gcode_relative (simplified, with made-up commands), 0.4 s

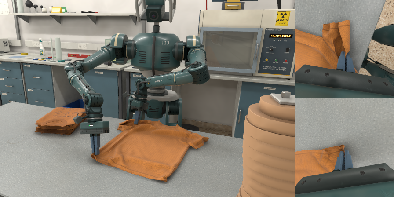R 605 -179 827, 38 12 -92, -21 -95 -22, 3. L 275 -68 829, 11 -13 -99, -97 22 -14, 3. Base. Camera 1368 119 1302, -95 -11 -29, -12 99 2

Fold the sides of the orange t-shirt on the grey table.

T1 G91 G1 X0.0 Y0.0 Z0.0 A0.0 B0.0 C0.0 S0.0
T2 G91 G1 X-7.5 Y-1.5 Z3.5 A-0.2 B-2.3 C0.8 S3.2
